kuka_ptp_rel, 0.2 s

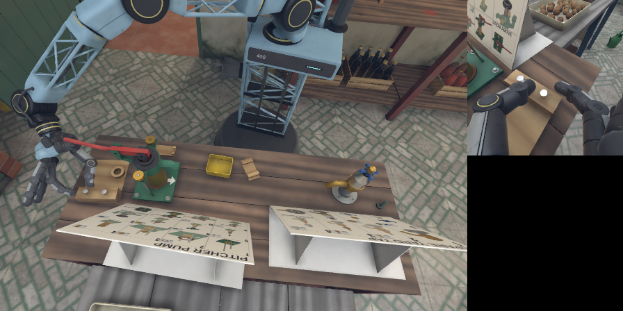R joints 49 72 1 55 -120 -75 145, 806 -491 84, 58 62 -53, 73 -68 1, 31, tips 0 -28 176, 30 125 157, 0 26 178, -30 124 157. Torso joints 531. Base. Camera 964 27 780, -50 -10 -86, -27 96 5

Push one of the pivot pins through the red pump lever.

PTP_REL {A1 -0.10, A2 1.30, A3 -0.23, A4 -0.43, A5 0.40, A6 0.34, A7 -0.86}
GRIP(30.3)
